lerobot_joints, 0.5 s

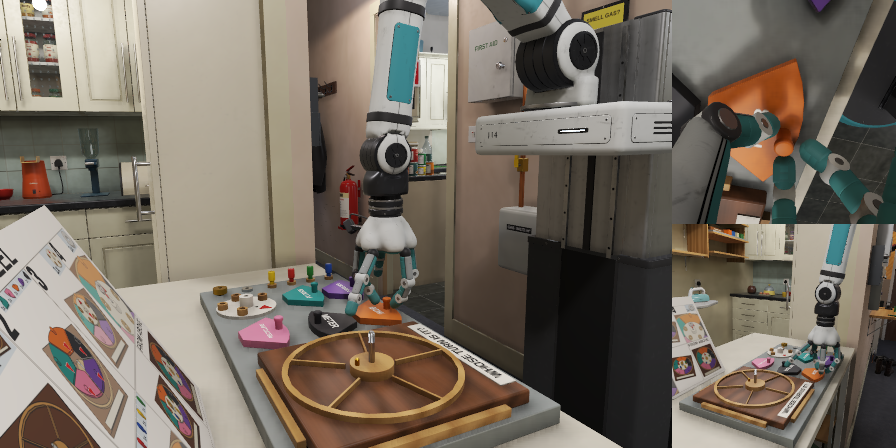R joints 2 46 126 0 8 -141, 437 -10 56, 0 0 -100, -77 64 0, 24, tips 0 -19 146, 112 -37 129, 12 17 146, -12 17 146, -112 -37 129. Torso joints 838. Base. Camera 827 670 319, -39 -90 -16, -92 40 -3
{"j1.pos": 1.6, "j2.pos": 45.8, "j3.pos": 126.2, "j4.pos": -0.4, "j5.pos": 8.0, "j6.pos": -141.5, "grip.pos": 15, "thumb_x.pos": 0.0, "thumb_y.pos": -18.8, "thumb_z.pos": 146.5, "index_x.pos": 112.5, "index_y.pos": -36.5, "index_z.pos": 129.1, "middle_x.pos": 12.2, "middle_y.pos": 16.6, "middle_z.pos": 146.2, "ring_x.pos": -11.8, "ring_y.pos": 16.6, "ring_z.pos": 146.2, "little_x.pos": -112.5, "little_y.pos": -36.5, "little_z.pos": 129.1, "t1.pos": 838.0, "forward.pos": 0.0, "left.pos": 0.0, "turn_left.pos": 0.0}

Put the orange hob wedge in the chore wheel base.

{"j1.pos": 1.6, "j2.pos": 46.3, "j3.pos": 126.1, "j4.pos": -0.5, "j5.pos": 7.4, "j6.pos": -141.3, "grip.pos": 5, "thumb_x.pos": 0.0, "thumb_y.pos": -9.6, "thumb_z.pos": 146.5, "index_x.pos": 112.1, "index_y.pos": -36.2, "index_z.pos": 129.3, "middle_x.pos": 8.0, "middle_y.pos": 10.9, "middle_z.pos": 146.3, "ring_x.pos": -7.1, "ring_y.pos": 10.0, "ring_z.pos": 146.3, "little_x.pos": -112.1, "little_y.pos": -36.3, "little_z.pos": 129.3, "t1.pos": 838.1, "forward.pos": 0.0, "left.pos": -0.2, "turn_left.pos": 0.0}
